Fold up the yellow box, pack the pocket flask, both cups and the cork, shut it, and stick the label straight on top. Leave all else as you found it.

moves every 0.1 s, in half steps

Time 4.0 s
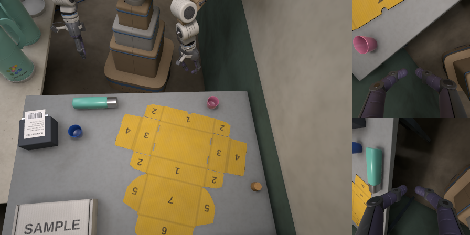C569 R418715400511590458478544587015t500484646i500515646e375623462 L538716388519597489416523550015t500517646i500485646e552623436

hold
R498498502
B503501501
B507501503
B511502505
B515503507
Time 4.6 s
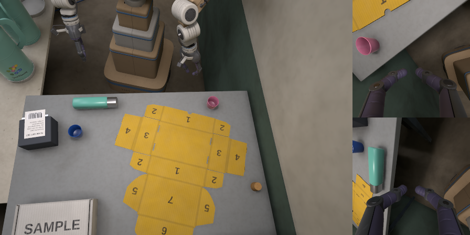C569 R419715396511590458477543587015t500484646i500515646e375623458 L539716385520597489416523549016t500517646i500484646e552623434

B519504509
B523505511
B527505512
B530506513
B533507515
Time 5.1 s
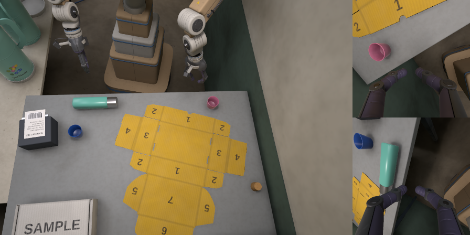C569 R425715380513590459473543586015t500484646i500515646e378623442 L546716374520597490414523545016t500517646i500484646e556623425

B535507516
B538508518
B541509519
B542509519
B543509519
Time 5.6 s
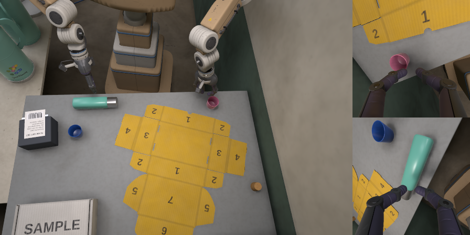C569 R434715359516590459468543584015t500484646i500515646e385623416 L555716360521597491411522540016t500517646i500484646e563623410

B544509520
B544509521
B545509521
B545509520
B544509520
